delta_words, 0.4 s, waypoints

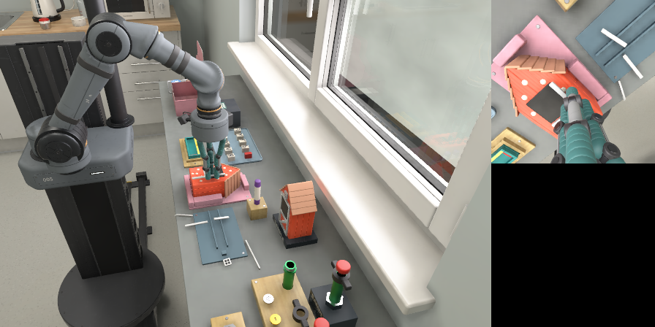R -93 638 833, -1 100 0, 24 0 -97, 14. Camera 1557, 1 58 81, 100 -1 0

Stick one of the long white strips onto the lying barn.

R left 1 down 1 tipaway 0 close 2
